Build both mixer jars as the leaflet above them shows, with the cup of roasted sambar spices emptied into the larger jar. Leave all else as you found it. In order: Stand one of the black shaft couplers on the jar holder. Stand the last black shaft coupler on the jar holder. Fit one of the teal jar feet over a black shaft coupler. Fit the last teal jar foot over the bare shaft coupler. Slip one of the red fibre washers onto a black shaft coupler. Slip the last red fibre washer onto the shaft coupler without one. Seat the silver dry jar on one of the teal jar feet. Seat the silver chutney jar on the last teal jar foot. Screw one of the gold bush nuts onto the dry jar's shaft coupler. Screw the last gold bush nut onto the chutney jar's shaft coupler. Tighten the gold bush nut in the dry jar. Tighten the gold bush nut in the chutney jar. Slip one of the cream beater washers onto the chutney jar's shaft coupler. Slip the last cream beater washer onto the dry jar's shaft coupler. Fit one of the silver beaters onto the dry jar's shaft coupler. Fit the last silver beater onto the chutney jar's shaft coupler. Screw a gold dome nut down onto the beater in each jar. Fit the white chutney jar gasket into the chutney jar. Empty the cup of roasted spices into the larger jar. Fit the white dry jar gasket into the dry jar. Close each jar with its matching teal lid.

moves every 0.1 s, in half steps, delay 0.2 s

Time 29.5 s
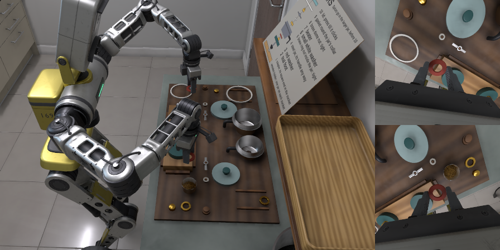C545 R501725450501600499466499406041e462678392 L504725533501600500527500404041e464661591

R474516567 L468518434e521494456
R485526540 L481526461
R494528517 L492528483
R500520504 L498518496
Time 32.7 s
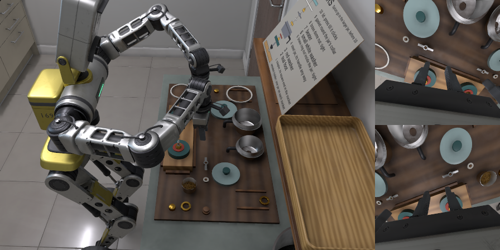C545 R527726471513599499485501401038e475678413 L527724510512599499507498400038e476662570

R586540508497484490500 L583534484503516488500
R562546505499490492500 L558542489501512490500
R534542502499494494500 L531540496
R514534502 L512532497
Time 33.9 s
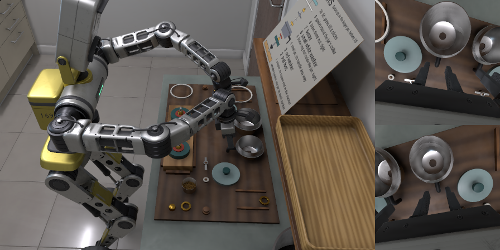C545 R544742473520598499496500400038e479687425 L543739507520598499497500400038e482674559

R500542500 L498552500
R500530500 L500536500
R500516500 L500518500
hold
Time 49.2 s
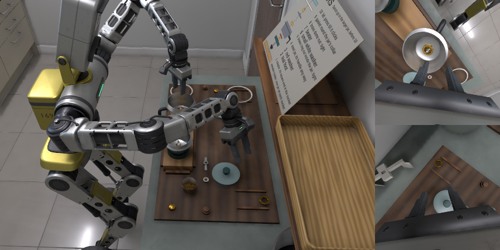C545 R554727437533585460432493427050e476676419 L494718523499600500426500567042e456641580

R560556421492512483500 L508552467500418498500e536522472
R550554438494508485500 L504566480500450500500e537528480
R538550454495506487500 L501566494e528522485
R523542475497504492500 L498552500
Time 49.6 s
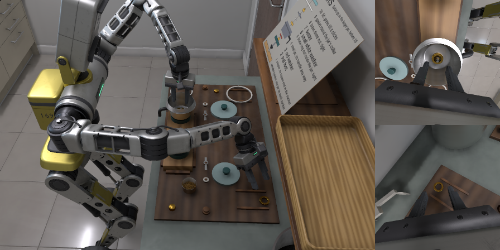C545 R568740418540578452424498435050e478686421 L496730516500600501401500514042e462643572

R511534491 L500536500
R502520498500500498500 L500518500
L500506500
R500500502
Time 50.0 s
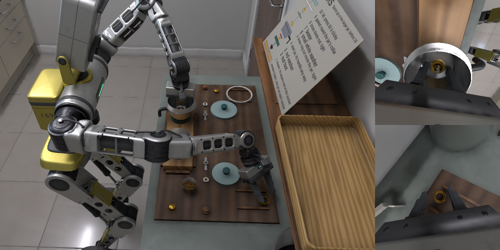C545 R570746415541576450423499436050e479691424 L495737516500600500401500514042e465645570

hold
hold
R500514502500500500493
R498528502
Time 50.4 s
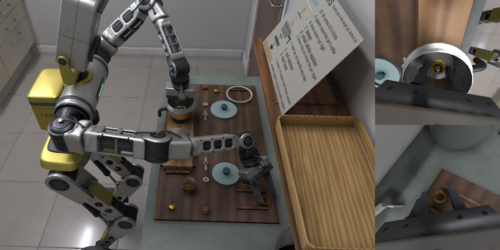C545 R570746415541576450423500436050e479691424 L495737516500600500401500514042e465645570

R498532502
R500524500 L500500498
R500514500
hold
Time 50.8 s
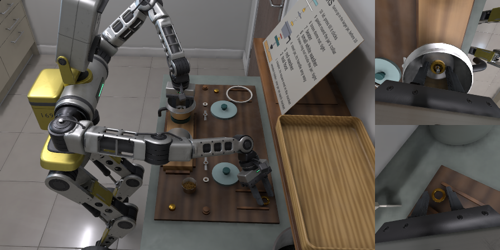C545 R570752416541576450423500436043e479694425 L495737516500600500401500514042e465645570

hold
R500500500500500500460 L500500500500500500460
R500500500500500500460 L500500500500500500460
R500500500500500500463 L500502500500500500466
hold
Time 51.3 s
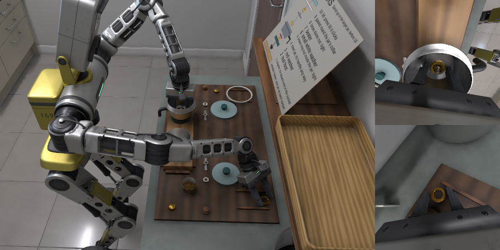C545 R570752416541576450423500436033e479695425 L495737515500600500401500514033e465645570

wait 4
R498486500
R492472501
R472464501
R449466502
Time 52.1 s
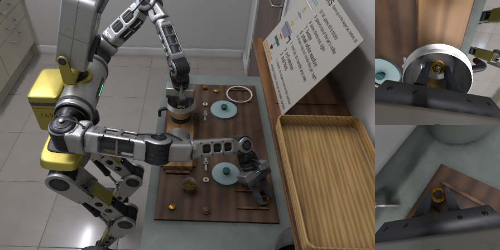C545 R569749416542576450424500436033e479692423 L495737515500600500401500514033e465645570

R433472502
R425480503
R423488503
R423494503
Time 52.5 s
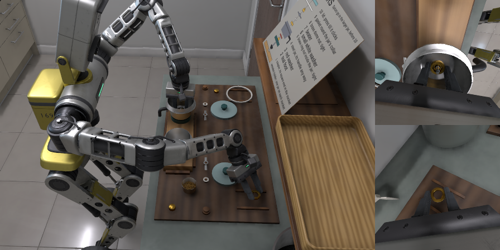C545 R556743416542576450424500435033e473683408 L495737515500600500401500514033e465645570

R423506503
R427516501e474490463
R443530501e483498476
R460540501
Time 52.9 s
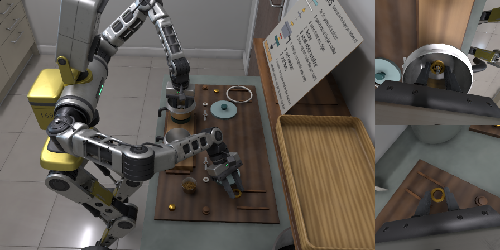C545 R541744417542576450424500435033e467680398 L495737515500600500401500514033e465645570

R478540501
R492532501
R500518500
hold
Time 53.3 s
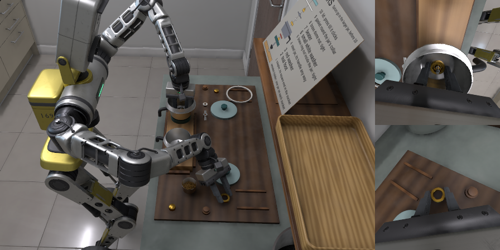C545 R535751417542576450424500436033e466682396 L495737515500600500401500514033e465646570

hold
R500500500500500500517
hold
hold
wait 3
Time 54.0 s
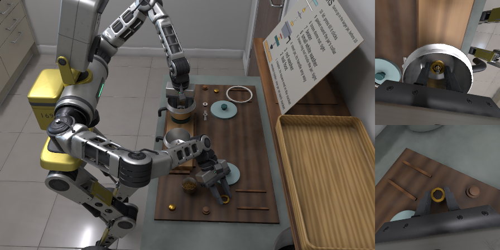C545 R535752417542576450424500436050e466682396 L495737515500600500401500514033e465646570

R500498500
R500488500504500502500
R500478502507498507500
R502478500514494518500
R500486500523490529500
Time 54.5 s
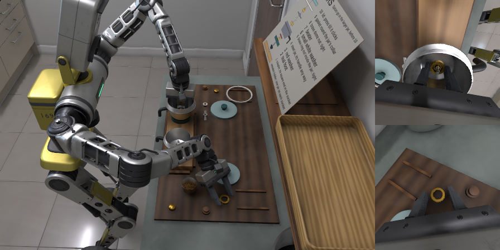C545 R535750417541578452424500435050e465681395 L495737515500600500401500514033e465646570

R500490500532488534500
R498490502536486537500
R498490502536486537500
R498490502534486534500
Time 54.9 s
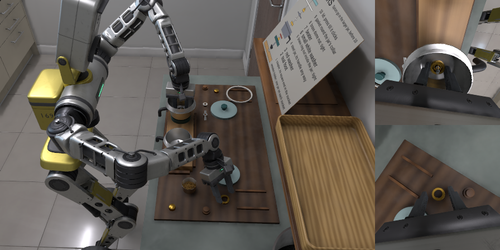C545 R535747417526592470429497430050e463681393 L495737515500600500401500514033e465646570

R500488504531488528500
R500492504526490521500
R500500502517492512500
R498508500507496507500
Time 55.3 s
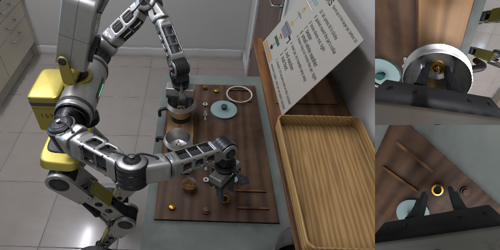C545 R535745418503600496437499422050e465683395 L495737515500600500401500514033e465646570

hold
hold
R500500500500500500500
hold
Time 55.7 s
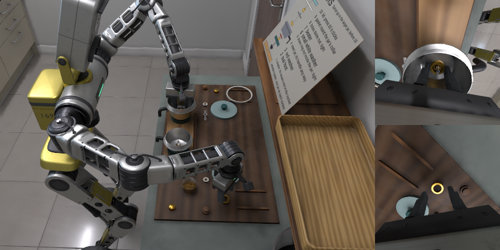C545 R534746418500600500438500421050e466684395 L495737515500600500401500514033e465646570

R502504500
R500518500
R500534500
R500538500
R500530500
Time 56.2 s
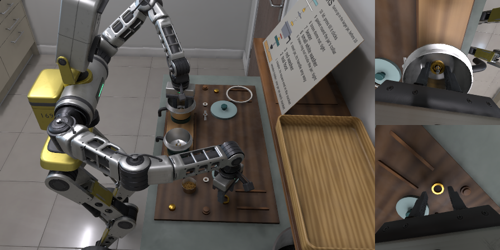C545 R534748418500600500439500421050e466686396 L495737515500600500401500514033e465646570

R500516500
hold
hold
R500500500500500500460
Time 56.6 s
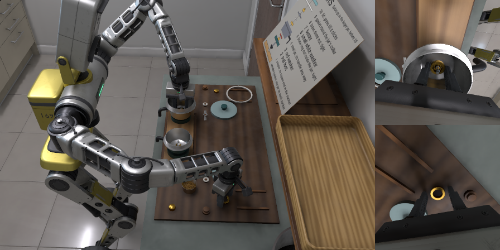C545 R534753418500600500439500421050e466688396 L495737515500600500401500514033e465646570

R500500500500500500460
R500500500500500500460
R500500500500500500490
R500500500500500500490
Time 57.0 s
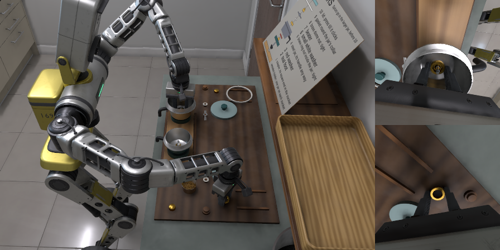C545 R534753418500600500439500421034e466688396 L495737515500600500401500514033e465646570

R500500500500500500490
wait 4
R498478502500498500500
R495454507500494500500
R481428526500478500500
R464418544500458500500
R450418562500442500500e485454490
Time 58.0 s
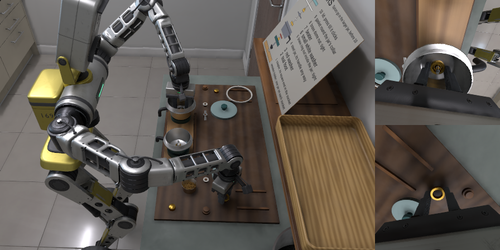C545 R532745420500600500444500417034e465684394 L495737515500600500401500514033e465646570

R440428577500430502500
R431438586500422502500
R427448590500418500500
R426458594500414500500
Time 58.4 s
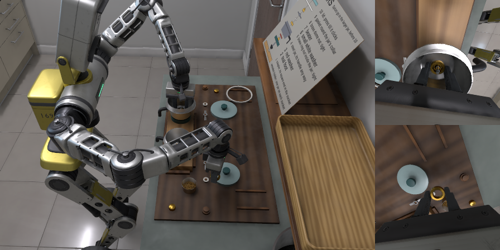C545 R522731433500600500483500401034e462675393 L495737515500600500401500514033e465646570

R426466596500412502500
R424476594500414502500e513478526
R429488590502418500500
R440504577502430500500
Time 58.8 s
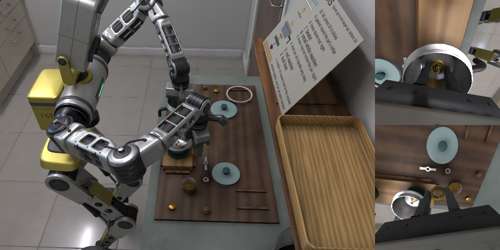C545 R506722452501600499544499410034e463671396 L495737515500600500401500514033e465646570

R453522559500448502500
R474530533500470502500
R490528515502488500500
R498518504
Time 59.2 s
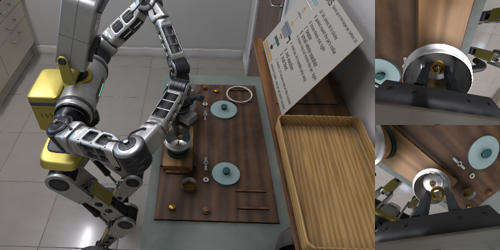C545 R494724467501600500580499440034e467672401 L495737515500600500401500514033e465646570

R500506500500500500500
hold
hold
R500518500
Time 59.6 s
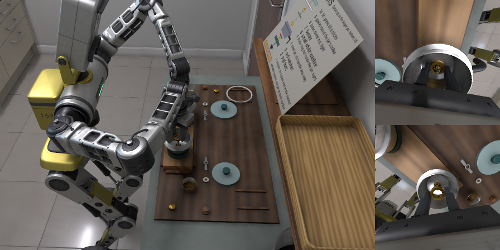C545 R494727468501600500581500442034e467673401 L495737515500600500401500514033e465646570

R500536500
R500544500
R500538498
R500530498
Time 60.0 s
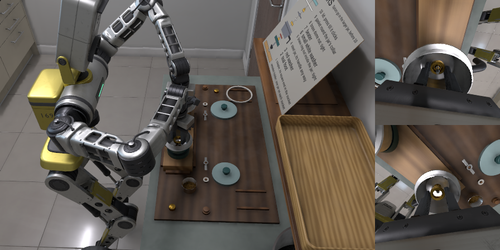C545 R494733468500600500581500442034e468676400 L495737515500600500401500514033e465646570

R500522500
R500512500
hold
hold
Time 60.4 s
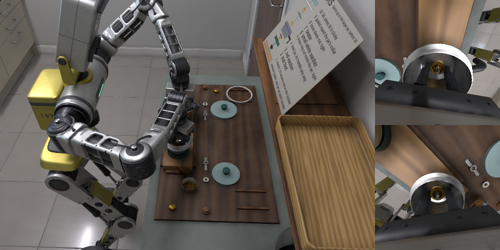C545 R494737468501600500581500442034e468678400 L495737515500600500401500514033e465646570

L500504500
R500506500500508500500 L500506500
R500506500500548500500e500494502
R502506500500594500500 L500506500500508500500
R500506500500616500500 L500506500500546500500e513526522
R500506500500620500500 L500506500500590500500
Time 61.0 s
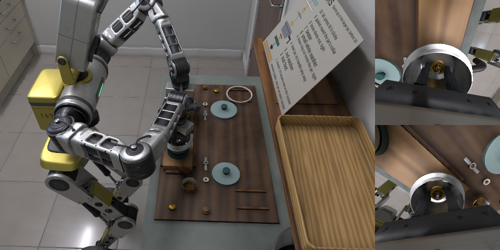C545 R494737468501600500557500418034e468677400 L495737515500600500401500516033e466646570

R500506502502622500500e498486504 L500506502500610500500
R500506502502622500500 L500506502500616502500
R500506502502622502500 L500506502500616502500
R500506502502622500500 L500506502500616500500
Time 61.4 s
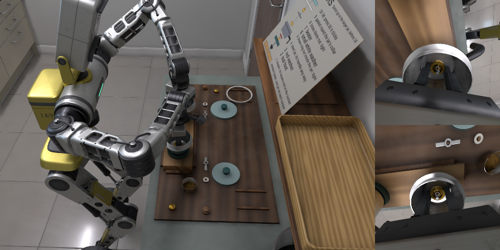C545 R494737467501600500484500401034e467674401 L495737515500600500428500570033e469653576

R500506502502622500500e498486502 L500506502500616500500
R500506502502620500500 L500506502500616502500
R500506502502620500500 L500506502500616502500
R500506500502622500500e496486502 L500506502500618500500e507522509
